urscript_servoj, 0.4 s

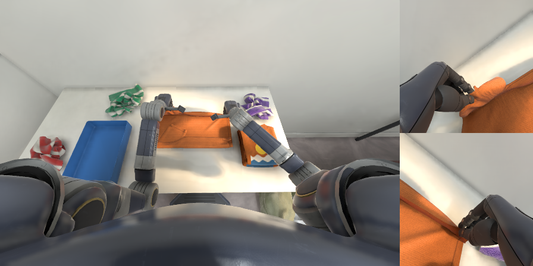R joints 55 36 -93 95 -1 -56 51, 545 -147 47, 23 0 -97, 97 1 23, 0, tips 15 41 125, 22 53 126, 4 50 126, -13 47 122, -28 49 109. L joints -10 12 4 99 -7 -61 7, 552 159 89, 22 0 -97, -97 -1 -22, 0, tips 15 -41 125, 22 -54 127, 2 -49 125, -13 -47 122, -27 -49 109. Torso joints 618. Base. Head 0 62. Camera 98 0 660, 47 0 -88, 0 -100 0
servoj([0.9516, 0.6277, -1.6200, 1.6546, -0.0153, -0.9767, 0.8902]) # right
rq_move(255) # right
set_thumb([0.015, 0.041, 0.125]) # right
set_index([0.022, 0.053, 0.126]) # right
set_middle([0.004, 0.050, 0.126]) # right
set_ring([-0.013, 0.047, 0.122]) # right
set_little([-0.028, 0.049, 0.109]) # right
servoj([-0.1721, 0.2070, 0.0629, 1.7280, -0.1153, -1.0663, 0.1255]) # left
rq_move(255) # left
set_thumb([0.015, -0.041, 0.125]) # left
set_index([0.022, -0.054, 0.127]) # left
set_middle([0.002, -0.049, 0.125]) # left
set_ring([-0.013, -0.047, 0.122]) # left
set_little([-0.027, -0.049, 0.109]) # left
set_torso([0.618])
set_base([0.000, 0.000, 0.0000])
set_head([-0.0009, 1.0808])

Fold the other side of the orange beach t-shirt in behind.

servoj([1.0928, 0.5542, -1.7343, 1.7171, -0.1496, -0.9272, 0.9110]) # right
set_thumb([0.021, 0.079, 0.103]) # right
set_index([0.019, 0.028, 0.114]) # right
set_middle([0.005, 0.039, 0.119]) # right
set_little([-0.028, 0.050, 0.109]) # right
servoj([-0.1914, 0.0219, 0.0488, 1.8852, -0.1501, -0.9801, 0.1759]) # left
set_thumb([0.020, -0.080, 0.103]) # left
set_index([0.019, -0.029, 0.114]) # left
set_middle([0.005, -0.039, 0.120]) # left
set_ring([-0.013, -0.048, 0.122]) # left
